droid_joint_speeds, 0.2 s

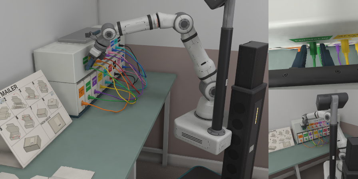R joints -49 22 80 -14 50 27, 520 476 243, 45 25 -86, 48 -88 0, 29. Torso joints 345. Base. Camera -762 1444 713, 65 -67 -35, -71 -70 0

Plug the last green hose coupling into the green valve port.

[0.00, -0.01, 0.01, 0.00, 0.01, 0.00, 0.73, 0.000, 0.000, 0.000, 0.00]
